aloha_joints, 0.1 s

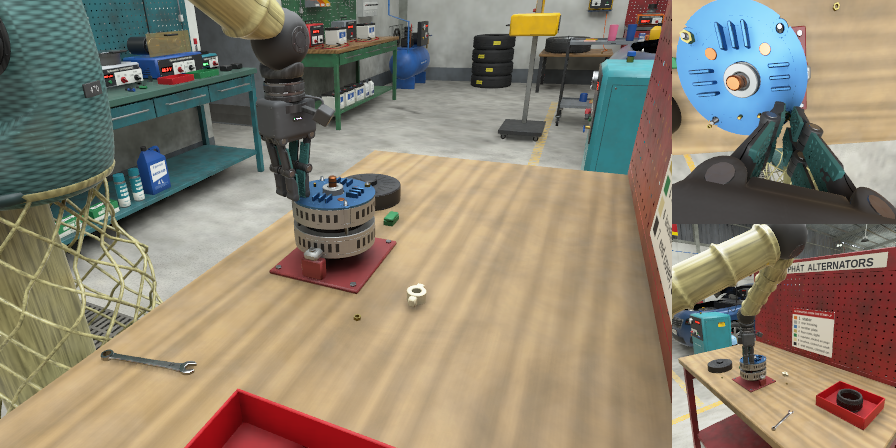R joints 130 40 36 118 -72 -56 100, 651 -222 150, 0 -1 -100, -67 -74 0, 10. Torso joints 702. Camera 802 -954 424, -10 90 -42, 100 9 -4
[2.273, 0.699, 0.620, 2.053, -1.254, -0.973, 1.739, 0.09, 0.702]

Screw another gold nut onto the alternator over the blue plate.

[2.245, 0.739, 0.663, 2.059, -1.291, -1.012, 1.309, 0.22, 0.701]
